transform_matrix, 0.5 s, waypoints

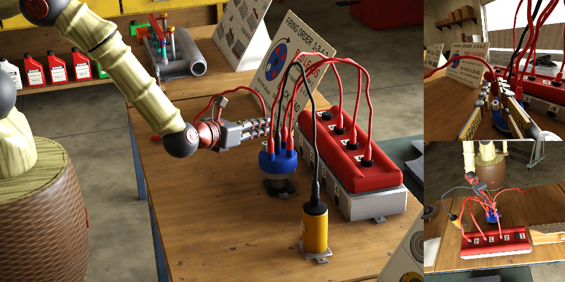R 667 -18 185, 83 49 -24, 51 -86 0, 15. Camera 213 -1482 951, 19 86 -47, 97 -25 -6
matrix: 0.212 0.509 0.834 0.667 0.120 -0.861 0.495 -0.018 0.970 -0.005 -0.244 0.185; gripper: 0.015

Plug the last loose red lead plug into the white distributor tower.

matrix: 0.213 0.509 0.834 0.667 0.119 -0.861 0.495 -0.018 0.970 -0.006 -0.244 0.169; gripper: 0.000
